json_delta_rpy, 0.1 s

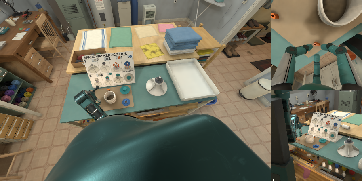R 493 103 81, 0 -1 -100, -100 2 0, 29, tips 0 -23 153, 20 11 153, -20 12 152. Camera 88 -34 767, 43 -26 -86, -51 -86 0

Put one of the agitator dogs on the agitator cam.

{"arm": {"position": {"x": 0.0, "y": 0.9, "z": -4.9}}}
